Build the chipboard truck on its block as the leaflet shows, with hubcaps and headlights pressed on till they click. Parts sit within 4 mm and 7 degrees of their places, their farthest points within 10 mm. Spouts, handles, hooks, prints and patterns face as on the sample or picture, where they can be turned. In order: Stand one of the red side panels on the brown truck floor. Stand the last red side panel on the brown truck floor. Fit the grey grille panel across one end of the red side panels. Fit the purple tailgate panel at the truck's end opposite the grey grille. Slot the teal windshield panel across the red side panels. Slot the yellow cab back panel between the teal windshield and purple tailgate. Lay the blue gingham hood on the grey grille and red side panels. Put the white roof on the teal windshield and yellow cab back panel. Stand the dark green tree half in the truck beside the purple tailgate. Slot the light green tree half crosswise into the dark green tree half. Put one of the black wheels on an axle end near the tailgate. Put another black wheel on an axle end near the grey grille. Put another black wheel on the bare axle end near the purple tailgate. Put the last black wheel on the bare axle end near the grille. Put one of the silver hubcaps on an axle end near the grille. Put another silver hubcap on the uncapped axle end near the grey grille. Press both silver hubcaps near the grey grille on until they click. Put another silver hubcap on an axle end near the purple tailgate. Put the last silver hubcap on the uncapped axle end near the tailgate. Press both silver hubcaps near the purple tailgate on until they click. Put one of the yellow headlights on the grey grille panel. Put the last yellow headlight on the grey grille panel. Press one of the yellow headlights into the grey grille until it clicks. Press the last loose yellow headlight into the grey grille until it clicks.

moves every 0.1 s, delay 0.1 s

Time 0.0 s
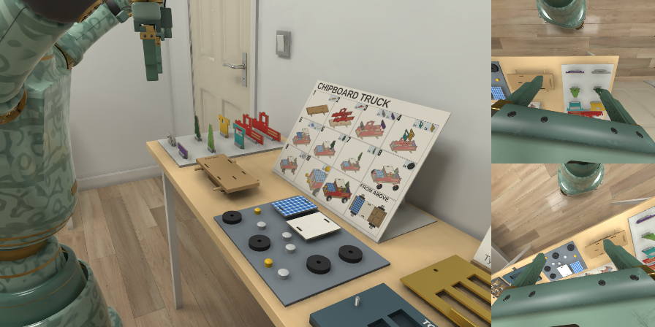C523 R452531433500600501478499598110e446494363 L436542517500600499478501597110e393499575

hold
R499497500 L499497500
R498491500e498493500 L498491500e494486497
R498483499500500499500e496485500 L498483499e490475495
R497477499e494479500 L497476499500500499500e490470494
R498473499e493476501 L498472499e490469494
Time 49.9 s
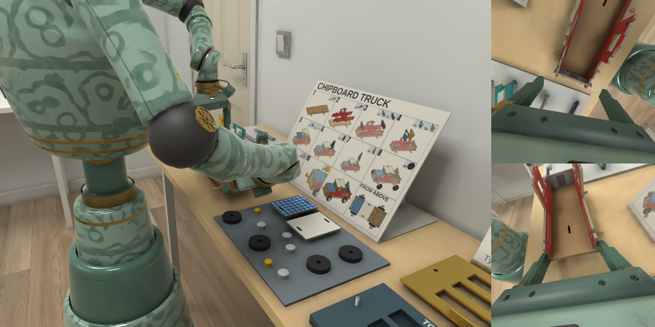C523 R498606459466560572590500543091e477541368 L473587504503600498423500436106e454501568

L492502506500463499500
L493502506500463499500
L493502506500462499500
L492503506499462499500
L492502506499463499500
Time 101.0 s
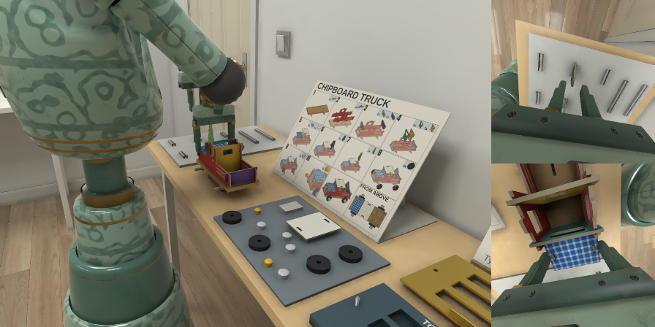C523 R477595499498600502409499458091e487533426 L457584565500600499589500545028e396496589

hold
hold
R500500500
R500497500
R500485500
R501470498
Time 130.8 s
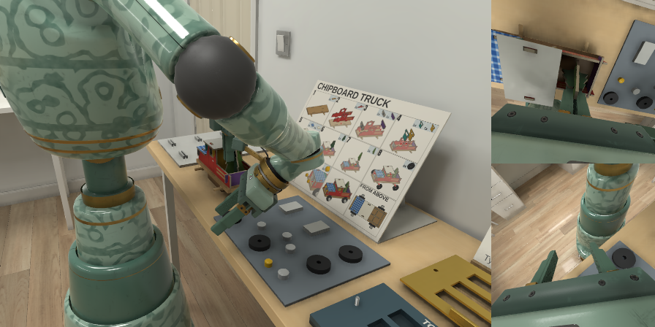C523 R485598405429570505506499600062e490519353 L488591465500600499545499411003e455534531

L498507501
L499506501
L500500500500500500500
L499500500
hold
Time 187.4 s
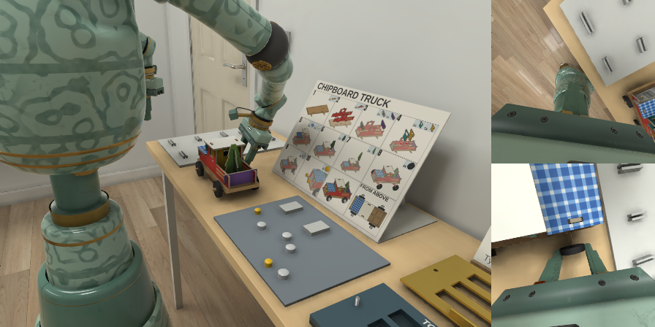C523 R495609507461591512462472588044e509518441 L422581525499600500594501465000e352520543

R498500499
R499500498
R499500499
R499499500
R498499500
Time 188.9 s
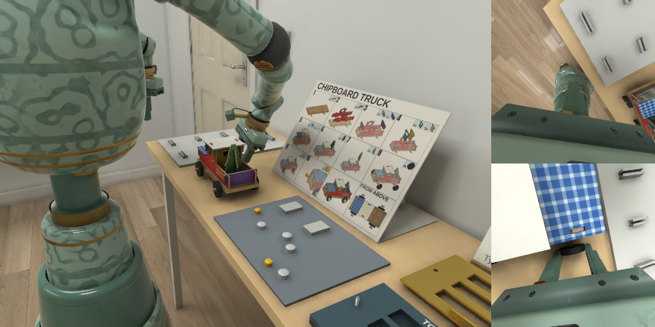C523 R492609506460591511462472588044e510518440 L422581525499600500594501465000e352520543

hold
hold
hold
hold
hold
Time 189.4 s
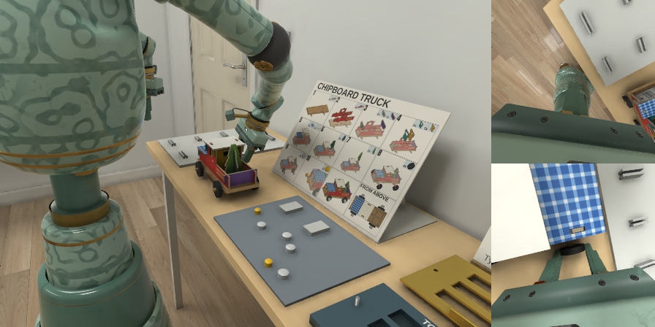C523 R492609506460591511462472588044e510518440 L422581525499600500594501465000e352520543

hold
hold
R500499500
hold
R498499499
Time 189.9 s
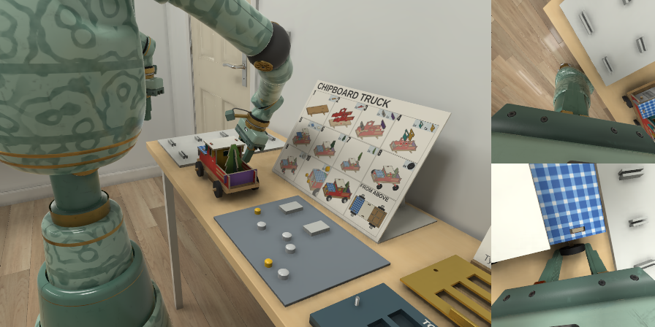C523 R492609506460591511462472588044e510518440 L422581525499600500594501465000e352520543

R495499498
R493499496500500499500
R493499496
R495499497
R498499498500499500514
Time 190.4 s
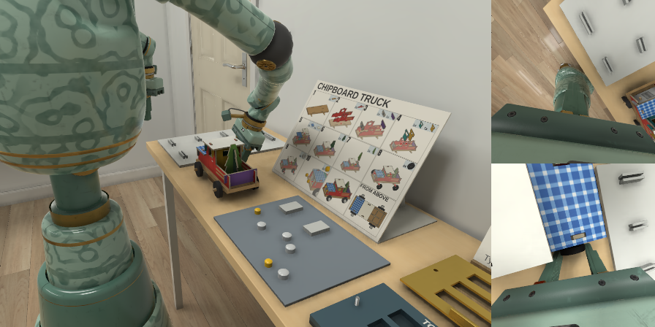C523 R490609505461591512462473588044e511518439 L422581525499600500594501465000e352520543

hold
hold
R504492499
R509480497
R517477486498501502500
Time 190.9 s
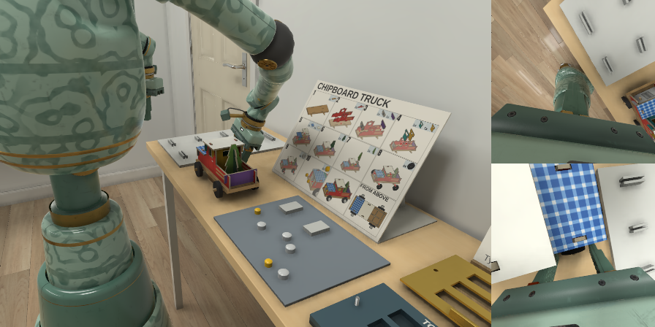C523 R490607505461591511461473588058e512517438 L422581525499600500594501465000e352520543

R526482471496502505500
R533489458494503507500e521489471
R537495450492503508485e517493470
R535498446491502508500
R532500443491502508481
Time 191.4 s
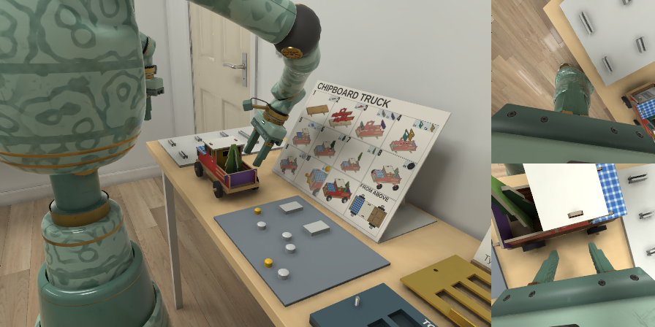C523 R505599488454589506466476591053e522511425 L422581525499600500594501465000e352520543

R528499441492502508500
R523499438492503507500
R515499437493502506500
R509499434493502506500
R504499434493501506500
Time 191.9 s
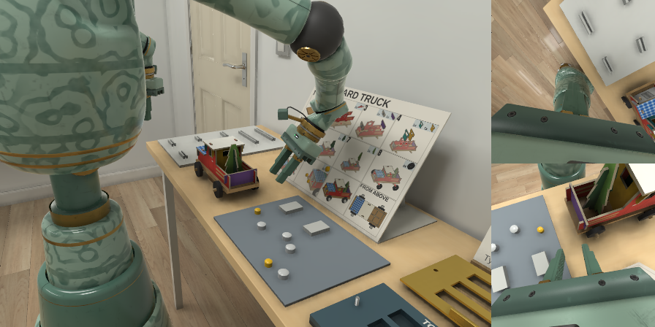C523 R518599456443582496473486595034e527509406 L422581525499600500594501465000e352520543

R501499434493501506500e503491465
R500499434493501506500
R500499435493501505500
R500499436494501505500
R501499439494501504500
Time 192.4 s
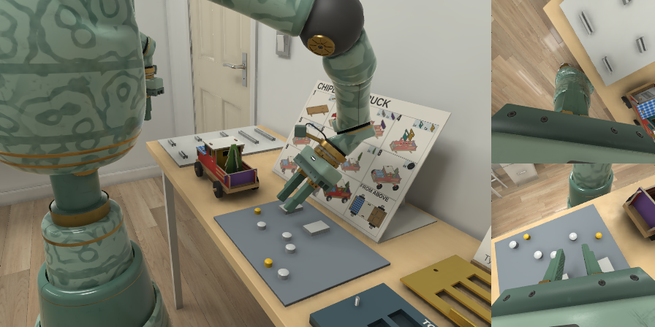C523 R519599421435575488476495597034e528505386 L422581525499600500594501465000e352520543

R500503454495501503500
R500509475497500502500
R500511491
R500508499
R500504500
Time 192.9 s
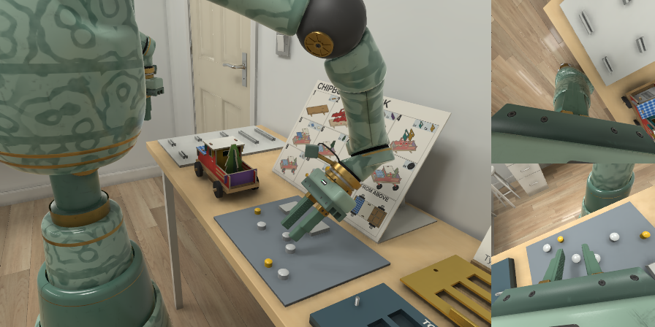C523 R520602401431571484477500597034e526506379 L422581525499600500594501465000e352520543

hold
R500500500
hold
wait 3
R500509500
R500517501500501500500
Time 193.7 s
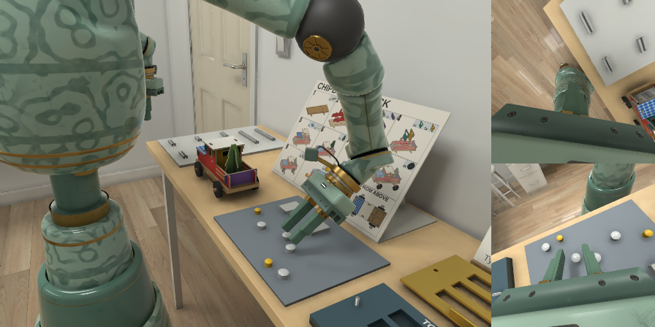C523 R520603401431571484477500597034e526507379 L422581525499600500594501465000e352520543

R500518501
R500513500
R500507500
R500502500
hold
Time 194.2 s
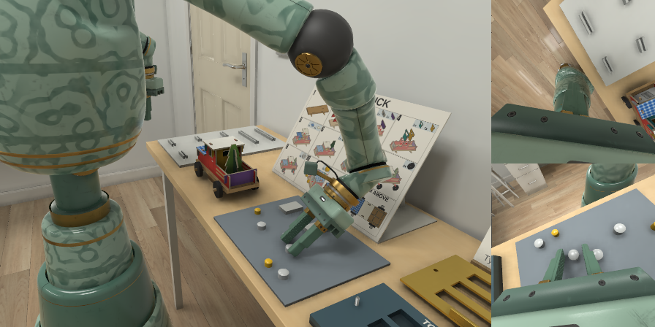C523 R520611401431570484478500598034e524513384 L422581525499600500594501465000e352520543

R500500500500500500466
hold
hold
hold
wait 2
R500490500
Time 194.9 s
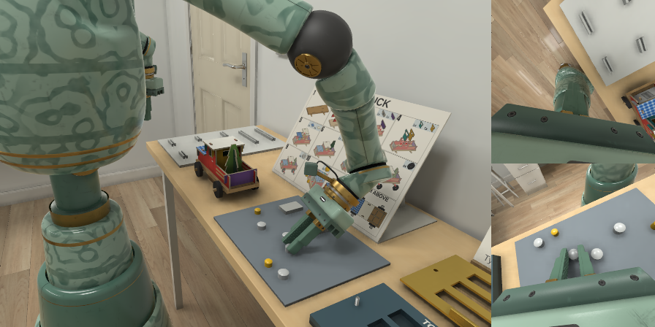C523 R520611401431570484478500598019e524513384 L422581525499600500594501465000e352520543

R498480501500500499500
R488478506502500495500
R475484513504499490500
R462493522507499484500e501474476
R453501528510499480500
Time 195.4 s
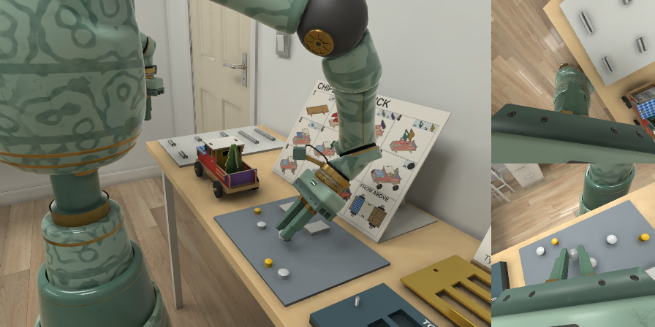C523 R515603404437577486477499597019e526503375 L422581525499600500594501465000e352520543

R450503531511499478500
R452503532510498478500
R455503535510498478500
R456503539510498477500
R459502545510498476500
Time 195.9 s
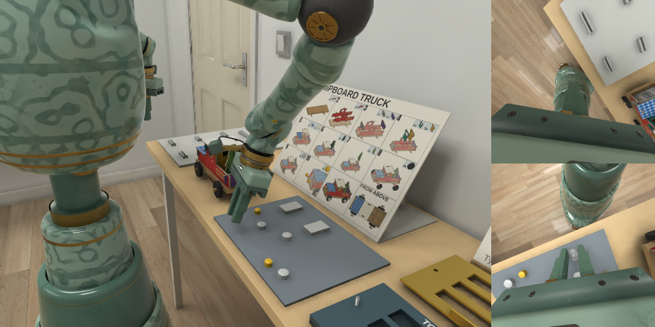C523 R490604420472596499473494596019e526502373 L422581525499600500594501465000e352520543

R463501550511498475500
R468500553510498475500
R472499557510498475500
R475499560509498476500e452557544
R477498561508498476500e437558529
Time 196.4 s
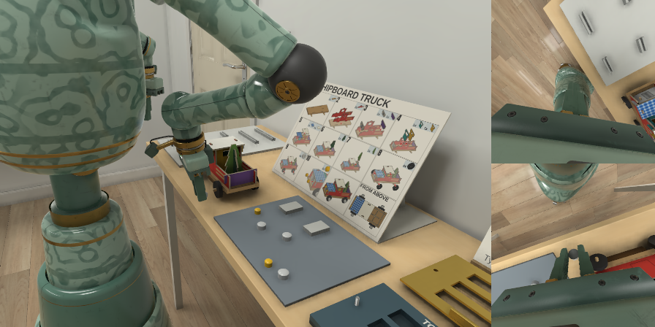C523 R471605447515598515466491594019e517528397 L422581525499600500594501465000e352520543

R478498560507499476500e427552523
R479497560507499477500e424541523
R481497558506499478500e427528526
R483498553505499479500e438514532
R489502538503498484500
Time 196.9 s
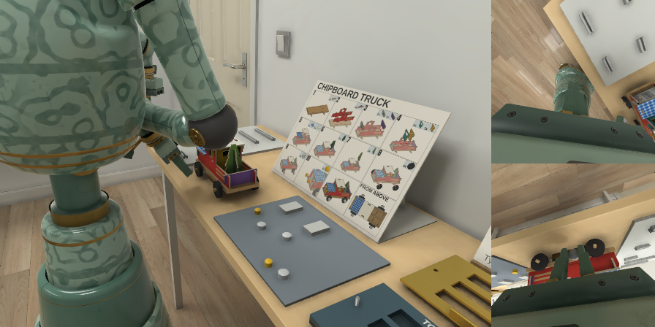C523 R460604479552581526462495592019e480552412 L422581525499600500594501465000e352520543

R497508521501498491500
R503510508
R504508502
R502505500500500500500
hold
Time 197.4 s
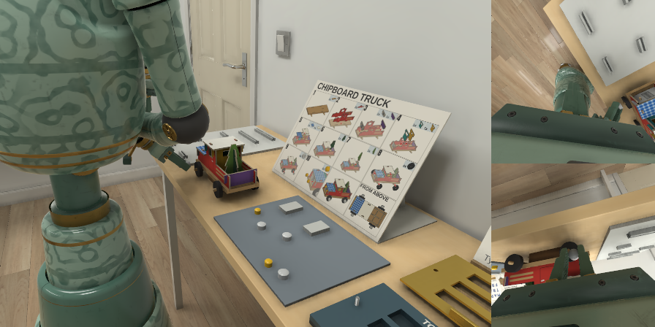C523 R457607490564572528460499592019e469552422 L422581525499600500594501465000e352520543

hold
hold
hold
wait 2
R502502495500499501500
R503505491500498501500
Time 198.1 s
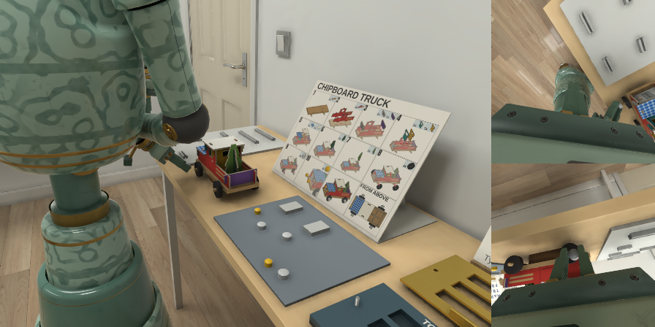C523 R457607490564572529460499592019e469552422 L422581525499600500594501465000e352520543

R503505492
R502503495500499500500
hold
hold
hold
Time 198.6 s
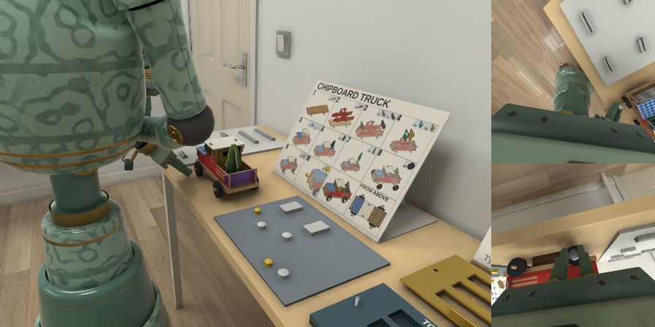C523 R458609487563572530458498591019e472552420 L422581525499600500594501465000e352520543

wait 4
R502501501500500501500
R505502502
R505502502
R503501502
hold
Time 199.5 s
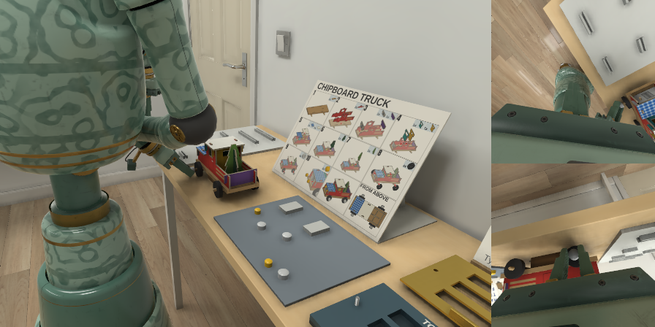C523 R460610488562573530458498591019e473552420 L422581525499600500594501465000e352520543

R501500501
R501500500
R502500499
R501499500
R501499500500500500500
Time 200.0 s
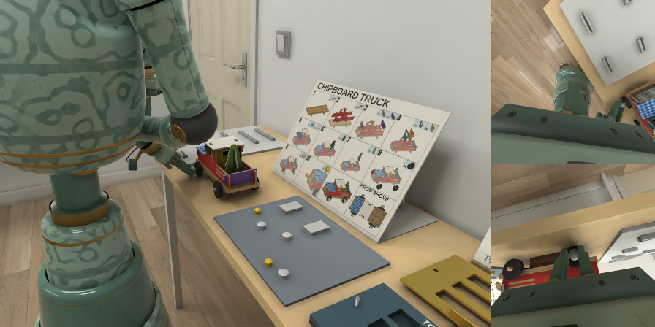C523 R461610488562573530458498591019e474551420 L422581525499600500594501465000e352520543

R502499501
R502500501
R502500501
R502500500
R502500500
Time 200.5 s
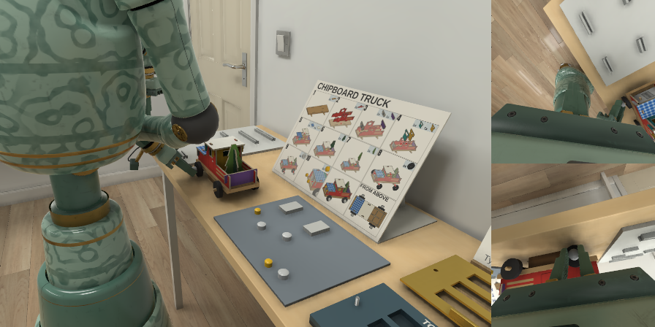C523 R462610489562573530458498591019e474551420 L422581525499600500594501465000e352520543

hold
hold
hold
hold
hold
R500500499500500500510
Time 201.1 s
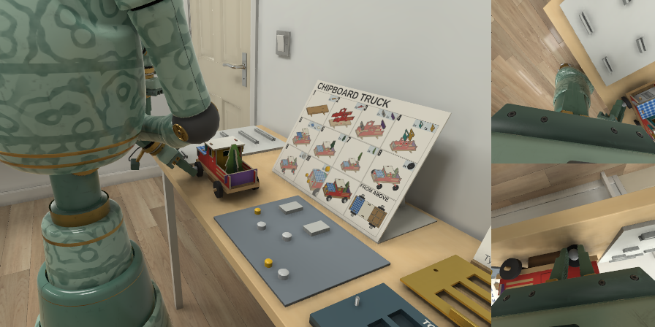C523 R462610489562573530458498591019e474551420 L422581525499600500594501465000e352520543

hold
hold
hold
R498499500
R489497495
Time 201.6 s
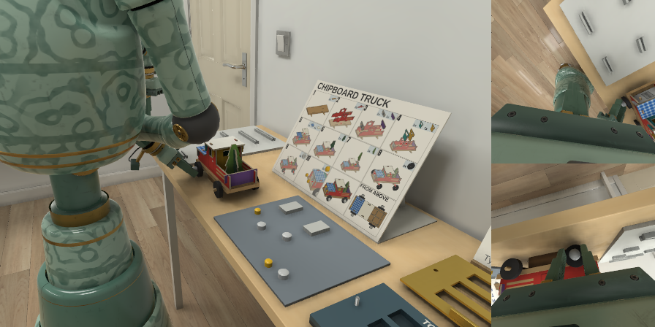C523 R462610489562573530458498591029e474551420 L422581525499600500594501465000e352520543

R482495487e492504493
R494495472500499500500e504504478
R513495458e516504457
R526496449
R532496445
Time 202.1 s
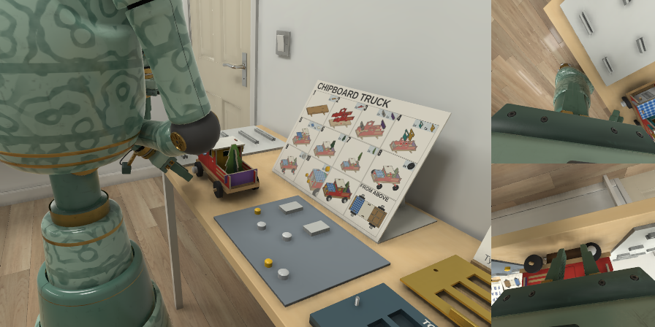C523 R461607475561573531457498590029e475553410 L422581525499600500594501465000e352520543

R533496445499499499500e536486452
R533495445
R533496445e530477451
R534496445500500499503
R534495445
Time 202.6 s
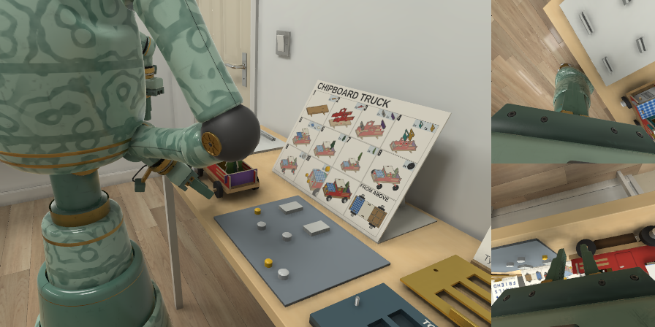C523 R478605446561572531456498590029e493545383 L422581525499600500594501465000e352520543

R533495445
R532495446499499500500e528459468
R532495446e526457473
R533495446500500499500e520457474
R533495445500500499503e515456475
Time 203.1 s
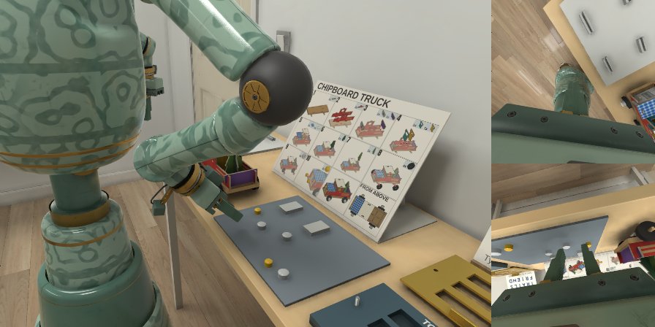C523 R496602417561572532454499589032e508525363 L422581525499600500594501465000e352520543

R532495445e512457478
R531495446499499499500e509460482
R530495448
R527497455
R518503469e498486491
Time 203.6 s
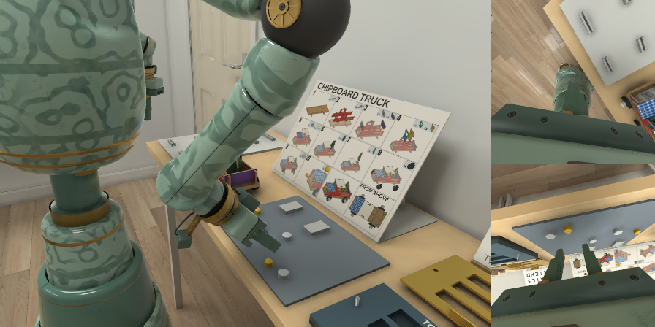C523 R512600388562571533453500588035e514502352 L422581525499600500594501465000e352520543

R508510485e494501493
R503510495
R500507500500500500500
hold
R500501501
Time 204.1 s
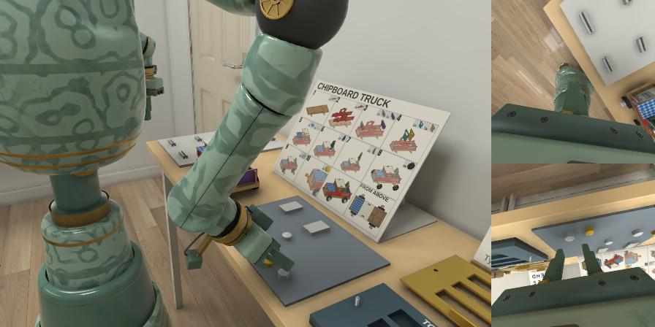C523 R516604383562571533453500588035e512500349 L422581525499600500594501465000e352520543

hold
hold
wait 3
R501507499
R502515498e493512499
R501516499e492513498
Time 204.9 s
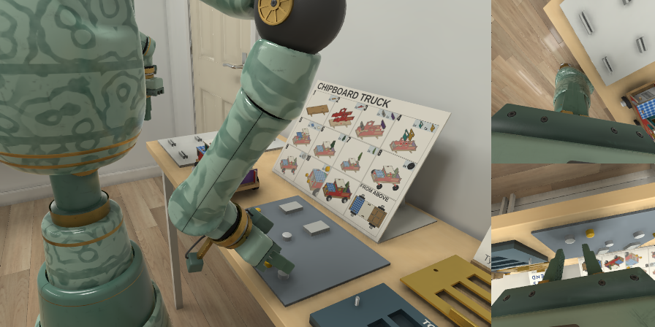C523 R516606382562571533453500588035e512502350 L422581525499600500594501465000e352520543

R500512499
R500506500
R500501500500500499500
hold
hold
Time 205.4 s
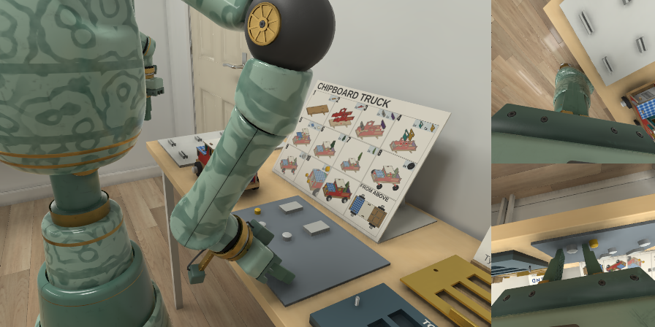C523 R517610382563571533453500588035e509506349 L422581525499600500594501465000e352520543

hold
R500500500500500500465
hold
hold
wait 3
R500490500499500502500
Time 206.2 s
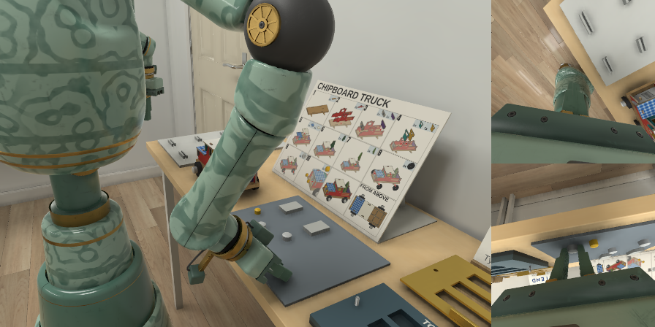C523 R517610382563571533453500588019e509506349 L422581525499600500594501465000e352520543

R500481499497500505500
R502482498490500514500
R502488498483500524500
R501491499482500527500
R499492500485500525500
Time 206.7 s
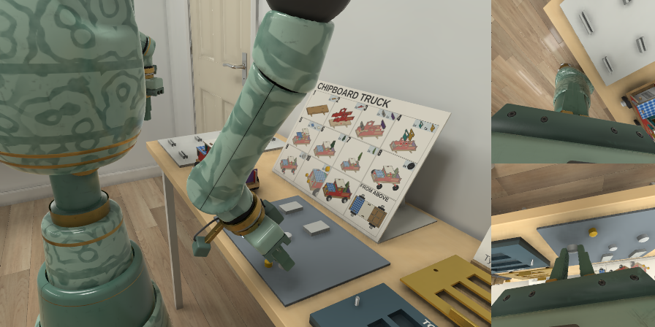C523 R517604382547585522452503588019e515492349 L422581525499600500594501465000e352520543

R499493500486500522500
R499492500488499521500
R500493500489499520500
R501493500489500519500
R499492500488500521500
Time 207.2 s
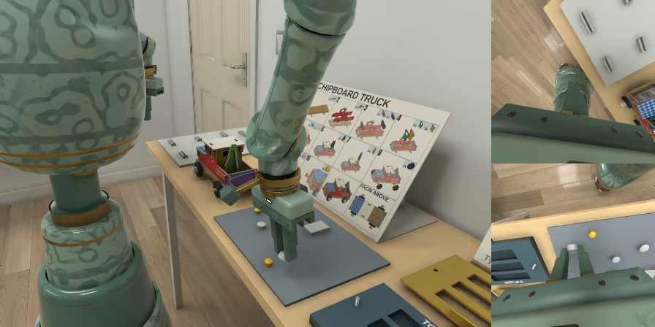C523 R517600382509600500449505586019e517480350 L422581525499600500594501465000e352520543

R497491500487499523500
R497491501486499526500
R498493501484499529500
R499496502483499531500
R499511502486499526500
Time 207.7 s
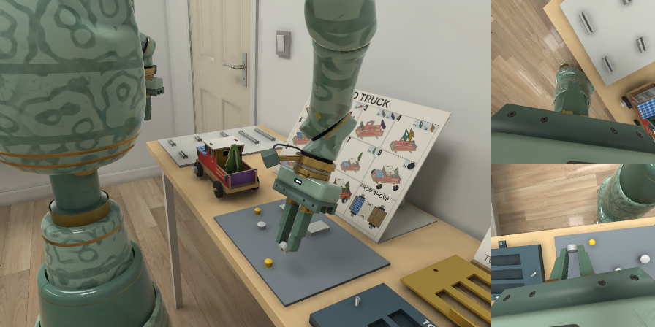C523 R517596382466591476447503584019e518489353 L422581525499600500594501465000e352520543

R499528501490499517500
R498534500494499508500
R499530499
R499520499
R500511499500500499500
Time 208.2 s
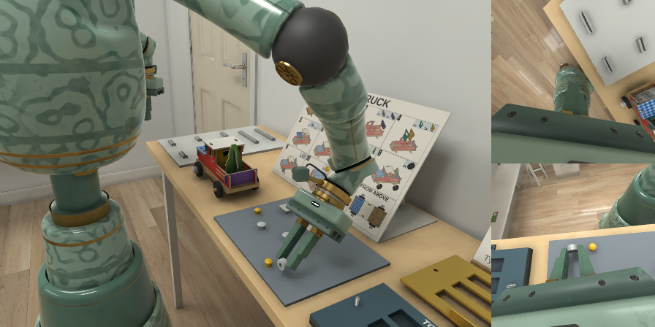C523 R517608383443573463445499584019e517513366 L422581525499600500594501465000e352520543

R500504499
R500501500500500500510
hold
hold
hold
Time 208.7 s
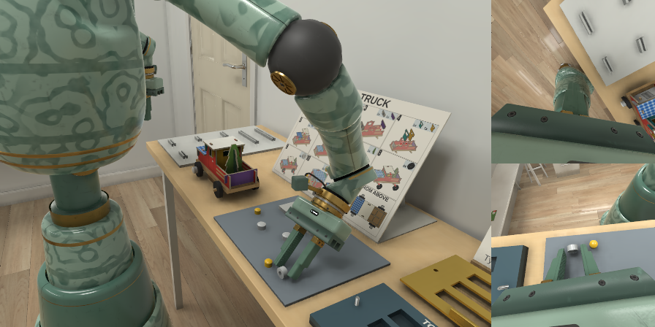C523 R517611382443573463445500584029e517516367 L422581525499600500594501465000e352520543

R500500499501500499500
R499500499505500493500
R499501499510500485500
R499501498514500479500
R500501499516500476500
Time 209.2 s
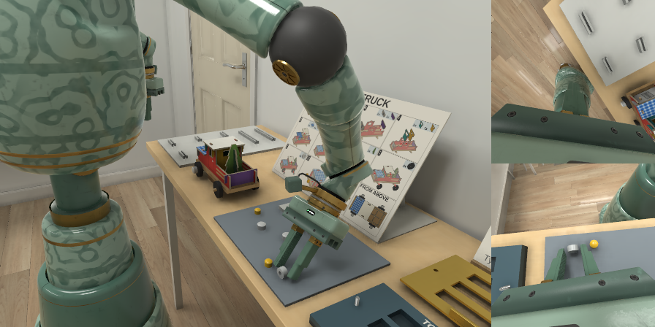C523 R517611382452582469445500584029e517510362 L422581525499600500594501465000e352520543

R500500500514500480500
R499500501510501486500
R500500501506501493500
hold
hold
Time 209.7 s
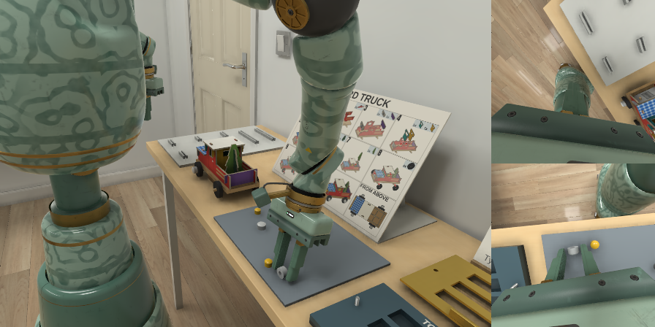C523 R517611382480597487445500584029e516496353 L422581525499600500594501465000e352520543

hold
hold
R500501501498502502500
R501501502497503504500
R500501502498503503500
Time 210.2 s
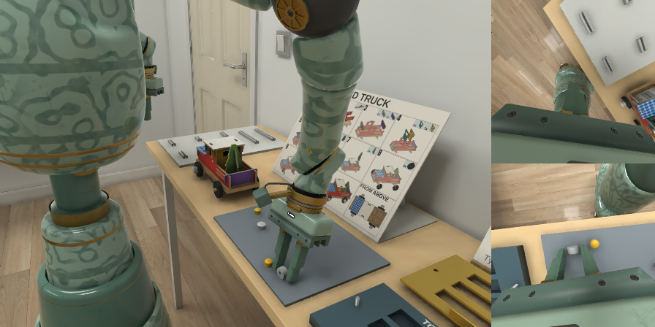C523 R517611383477596486447500585029e516497353 L422581525499600500594501465000e352520543

R500500501499501501500
hold
hold
R500500499500500500471
hold
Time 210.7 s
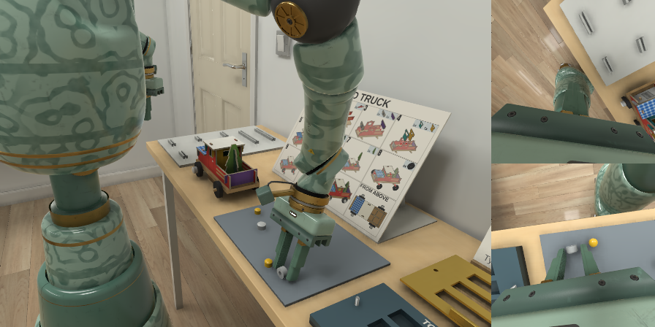C523 R517611383476596485448500586024e516499354 L422581525499600500594501465000e352520543

hold
R500499500
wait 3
R499489500
R500478503
R501477518
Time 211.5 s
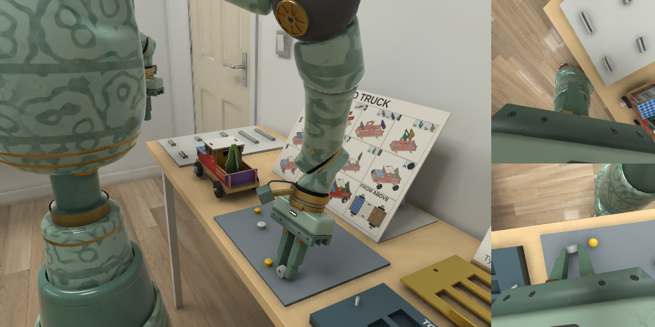C523 R517610383476596485448500586019e517497353 L422581525499600500594501465000e352520543

R501482536500501501500
R501491553
R502498563500501500500
R502501568500501500500
R502501568500501500500
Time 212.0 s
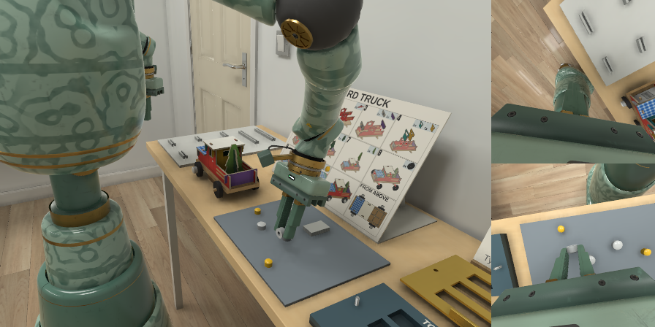C523 R518602404475596486450500586019e518503359 L422581525499600500594501465000e352520543

R502500568500501500500e504534546
R502500567500501500500
R500500568500501499500
R496501567500501499500
R492500567501502500500
